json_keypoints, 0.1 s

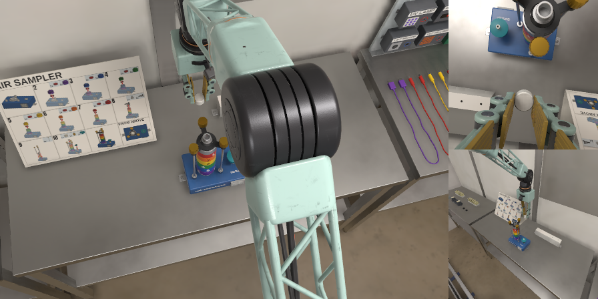R 945 2 1125, 2 0 -100, 0 100 0, 28. Base. Camera 318 148 2151, 39 -15 -91, -25 -97 5
{"arm": {"points": [943.4, 2.2, 1245.0, 945.4, -21.9, 1125.0, 945.4, 25.9, 1125.0]}, "base": [0.0, 0.0, 0.000]}

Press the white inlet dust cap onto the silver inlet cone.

{"arm": {"points": [916.7, 4.4, 1290.6, 917.0, -14.5, 1170.6, 916.9, 23.1, 1170.6]}, "base": [0.0, 0.2, 0.000]}
